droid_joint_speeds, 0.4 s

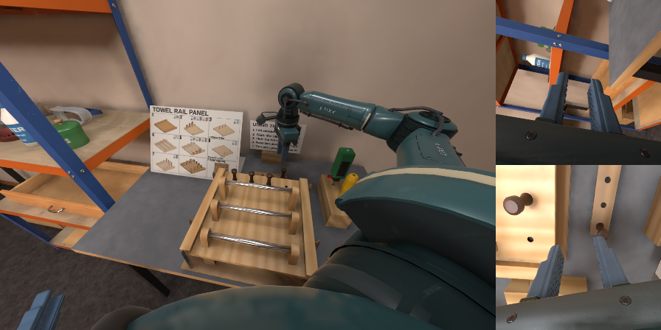R joints 76 75 -72 96 -93 95 -42, 433 -435 172, 0 1 -100, 88 -47 -1, 36. L joints 20 73 -80 128 -74 -59 -146, 394 231 112, 97 -26 -1, -2 -1 -100, 24. Torso joints 360. Base. Head -35 40. Camera 99 -49 538, 63 -44 -64, -57 -82 0

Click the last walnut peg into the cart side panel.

[-0.12, -0.05, -0.23, -0.41, -0.06, -0.38, -0.34, 0.67, 0.00, -0.01, 0.00, -0.01, -0.01, 0.00, 0.01, 0.78, 0.004, 0.000, 0.000, 0.000, 0.00, 0.00]
